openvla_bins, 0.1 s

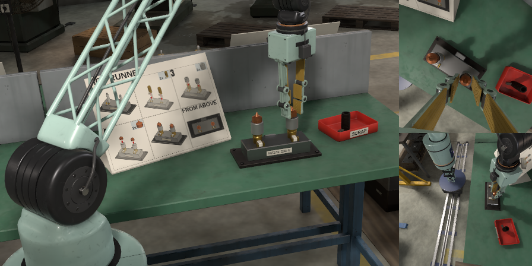R 280 -77 1777, 7 91 42, 79 -30 53, 39. Camera 1691, -7 -91 -42

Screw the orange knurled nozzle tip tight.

128 128 128 126 100 115 56
